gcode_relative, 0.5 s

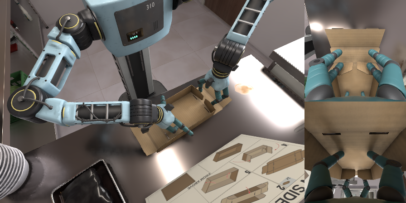R 431 -66 27, 2 56 -83, -100 1 -2, 51, tips 18 -33 132, 19 35 130, -19 96 112, -19 -91 116. L 430 118 40, 0 -2 -100, 100 0 0, 59, tips 19 38 131, 19 -38 131, -19 -38 131, -19 37 131. Base. Camera 634 -245 617, -46 21 -86, 52 85 -7

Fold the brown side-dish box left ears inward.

T1 G91 G1 X0.0 Y0.0 Z0.0 A0.0 B0.0 C0.0 S51.2
T1 M100 (thumb) 0.0 0.3 -3.4
T1 M100 (index) 0.0 -9.2 1.8
T1 M100 (middle) 0.0 -1.0 0.0
T1 M100 (ring) 0.0 0.2 -1.1
T2 G91 G1 X0.0 Y0.0 Z0.0 A0.0 B0.0 C0.0 S59.0
